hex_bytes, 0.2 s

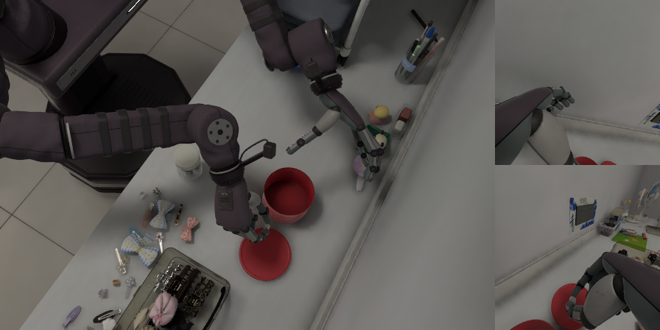R 55 800 189, 50 86 -10, -20 0 -98, 0, tips 15 30 139, 14 54 140, 7 36 71, -9 34 62, -22 34 56. L 179 728 295, -28 53 -80, -94 -1 33, 114, tips 15 39 129, 21 -123 132, 4 -124 132, -13 -124 127, -29 -121 112. Camera 913, 2 93 38, 100 -2 0

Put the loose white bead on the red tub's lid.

7678CD97C79F7F18B6FFF800800800800800800800800800800800800800800800800800800800800800000800800800800800800800800800800800800800800800
